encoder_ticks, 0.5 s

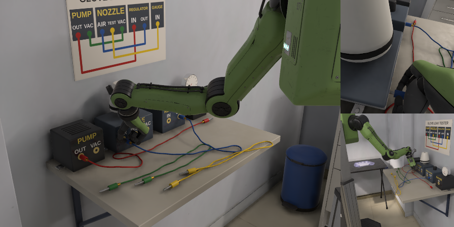R joints 20 26 72 -95 141, 499 -448 35, 45 -6 -89, -74 -59 -33, 2, tips 14 35 106, 18 58 108, 7 45 63, -10 43 56. Torso joints 861. Base. Camera 314 613 570, 3 -93 -37, -100 -3 -1
2274,2339,2870,964,3651,2,14,35,106,18,58,108,7,45,63,-10,43,56,861,0,0,2048

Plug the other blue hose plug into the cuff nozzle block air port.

2298,2346,2827,1004,3626,0,20,56,93,23,37,93,7,45,63,-10,43,56,861,0,0,2048
